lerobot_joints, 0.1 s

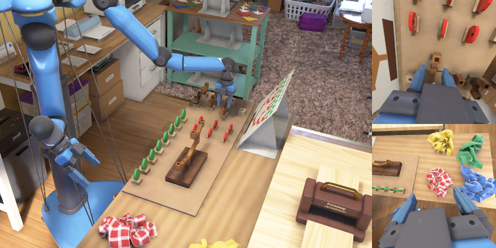R joints 55 0 130 39 -109 -50, 389 -428 268, 61 16 -78, 26 -97 0, 94. L joints 23 36 55 0 -91 -113, 597 430 100, 0 0 -100, -100 0 0, 42. Torso joints 765. Base. Camera 1058 -1230 1204, -30 75 -59, 92 39 3
{"right_j1.pos": 55.1, "right_j2.pos": -0.3, "right_j3.pos": 130.1, "right_j4.pos": 38.8, "right_j5.pos": -109.4, "right_j6.pos": -50.0, "right_grip.pos": 100, "left_j1.pos": 22.7, "left_j2.pos": 35.7, "left_j3.pos": 55.0, "left_j4.pos": 0.3, "left_j5.pos": -90.6, "left_j6.pos": -112.9, "left_grip.pos": 45, "t1.pos": 765.4, "forward.pos": 0.0, "left.pos": 0.0, "turn_left.pos": 0.0}

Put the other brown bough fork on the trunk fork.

{"right_j1.pos": 55.0, "right_j2.pos": -0.3, "right_j3.pos": 130.1, "right_j4.pos": 38.8, "right_j5.pos": -109.4, "right_j6.pos": -49.9, "right_grip.pos": 100, "left_j1.pos": 22.6, "left_j2.pos": 35.5, "left_j3.pos": 54.7, "left_j4.pos": 0.3, "left_j5.pos": -90.1, "left_j6.pos": -112.9, "left_grip.pos": 45, "t1.pos": 765.4, "forward.pos": 0.0, "left.pos": 0.0, "turn_left.pos": 0.0}
